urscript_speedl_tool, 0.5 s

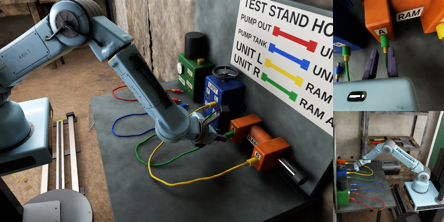R 158 489 506, 78 55 30, 35 0 -94, 22. Base. Camera 551, -1 60 80, 100 2 0

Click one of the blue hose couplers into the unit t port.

speedl(in_tool([0.014, -0.008, -0.063, 0.00, 0.00, 0.00]), a=5)
rq_move(176)
set_base([0.000, 0.000, 0.000])
